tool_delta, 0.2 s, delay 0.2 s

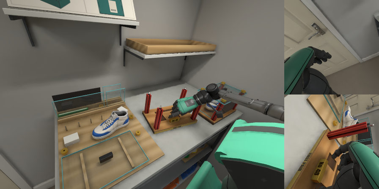R 230 425 499, -18 90 40, -92 -2 -38, 48, tips 15 4 124, 15 90 125, 6 43 74, -10 40 66, -21 39 60. L -469 120 7, 0 100 0, 66 0 -75, 96, tips 15 12 123, 21 -106 124, 4 -106 125, -13 -107 122, -28 -104 102. Base. Head -42 26. Camera 490, 5 52 85, 100 -9 0

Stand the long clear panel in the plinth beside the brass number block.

R500500500500500500539t500484499i506512500m499554552r500500500l500500500 L500500500 B500500500
